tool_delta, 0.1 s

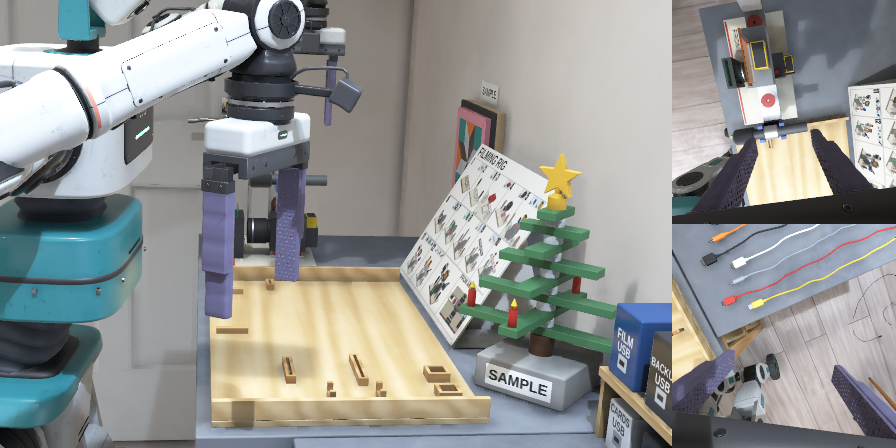R -66 282 892, 0 100 0, -41 0 -91, 128. L -45 227 1762, 0 100 1, 99 0 11, 70. Base. Camera 535, 1 24 97, 100 -5 0

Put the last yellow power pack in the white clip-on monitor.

R500500500 L447491498500498500500 B500500500
